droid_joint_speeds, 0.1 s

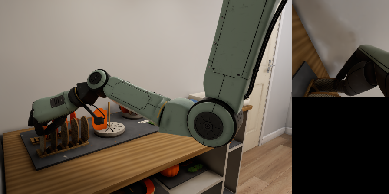R joints -19 2 101 35 -54 -88, 585 279 110, 64 11 -76, 2 99 16, 0, tips 20 47 150, 22 66 151, 8 52 90, -13 48 80. Torso joints 729. Base. Camera -109 386 386, 77 -59 -24, -60 -80 2

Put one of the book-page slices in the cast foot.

[0.00, 0.00, 0.00, 0.00, 0.00, 0.00, 1.00, 0.000, 0.000, 0.000, 0.000, 0.000, 0.000, 0.000, 0.000, 0.000, 0.000, 0.000, 0.000, 0.000, 0.000, 0.000, 0.00]
